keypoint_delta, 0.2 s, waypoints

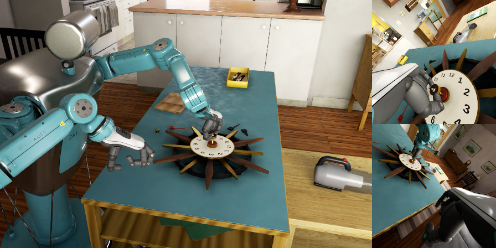R -136 492 673, 0 100 0, 97 0 22, 28, tips 16 17 107, 17 77 107, 6 44 74. L 102 580 994, 0 100 0, -60 0 -80, 11, tips 17 -28 107, 18 -64 108, 6 -45 62. Base. Camera 655, 1 47 88, 100 -1 0

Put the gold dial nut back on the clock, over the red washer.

R500500500496500499504500501t500500500i500500500m500500500 L500505499507500510493500492t500496497i501506497m500500500
